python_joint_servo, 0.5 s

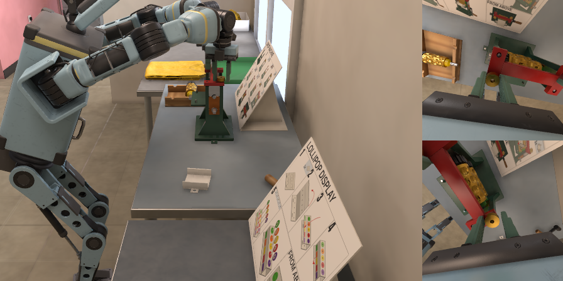R joints 142 15 -114 60 -58 91 153, 606 -136 243, 0 1 -100, 92 -40 0, 37. L joints 132 4 -90 55 -76 101 -136, 582 25 244, 0 0 -100, -14 -99 0, 28. Torso joints 431. Base. Camera 315 -1651 762, 15 88 -45, 99 -16 0
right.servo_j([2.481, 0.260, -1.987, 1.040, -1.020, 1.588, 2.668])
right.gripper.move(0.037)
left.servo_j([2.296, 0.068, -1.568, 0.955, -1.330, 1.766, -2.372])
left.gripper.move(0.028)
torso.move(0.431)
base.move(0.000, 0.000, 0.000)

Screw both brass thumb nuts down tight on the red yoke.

right.servo_j([2.482, 0.260, -1.987, 1.038, -1.020, 1.590, 2.667])
left.servo_j([2.297, 0.066, -1.566, 0.951, -1.331, 1.769, -2.399])
left.gripper.move(0.038)
